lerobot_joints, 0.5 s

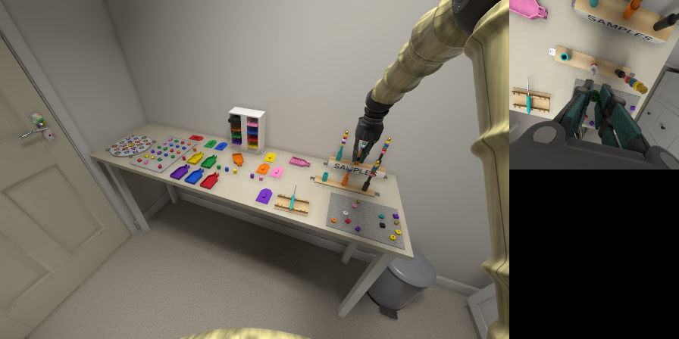R joints 135 0 -9 83 8 -53 3, 860 -311 999, 0 -1 -100, -24 -97 1, 14. Torso joints 595. Camera 135 12 1456, 78 11 -62, 14 -99 0
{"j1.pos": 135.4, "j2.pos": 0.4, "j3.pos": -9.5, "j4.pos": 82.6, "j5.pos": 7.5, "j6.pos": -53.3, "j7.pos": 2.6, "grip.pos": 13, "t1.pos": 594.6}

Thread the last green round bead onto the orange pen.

{"j1.pos": 131.8, "j2.pos": 0.6, "j3.pos": -9.2, "j4.pos": 76.6, "j5.pos": 7.6, "j6.pos": -55.3, "j7.pos": 3.3, "grip.pos": 0, "t1.pos": 594.6}
